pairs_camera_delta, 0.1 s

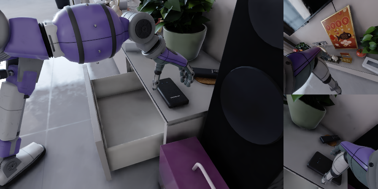R 89 -37 586, 3 78 62, 95 -22 23, 85, tips 16 -2 126, 21 97 126, 4 100 126, -13 98 122. L -251 -556 731, 3 78 62, -45 57 -69, 96, tips 15 12 123, 21 -106 124, 4 -106 125, -13 -107 122. Camera 628, -3 -78 -62

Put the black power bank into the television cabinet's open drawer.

R: position x=+1 y=+15 z=+11 rotation rx=-0.3 ry=+0.0 rz=-0.1 grip=+3 thumb thumb_x=+0 thumb_y=-3 thumb_z=+0 index index_x=+0 index_y=+2 index_z=+0 middle middle_x=+0 middle_y=-2 middle_z=+0 ring ring_x=+0 ring_y=+0 ring_z=+0 | L: position x=+0 y=+0 z=+0
